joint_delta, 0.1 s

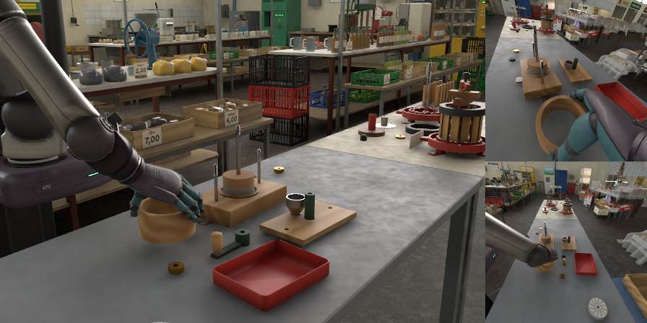R joints 46 38 40 112 32 43 -77, 439 62 72, -33 30 -89, 67 74 0, 96, tips 15 -14 121, 21 111 120, 4 109 124, -12 105 122, -29 103 103. Torso joints 597. Base. Camera 1155 -554 446, -62 74 -28, 77 64 -1

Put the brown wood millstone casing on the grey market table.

R495535492502494469479499t499512502i500489504m501490501r501496501l500500500 B500500500
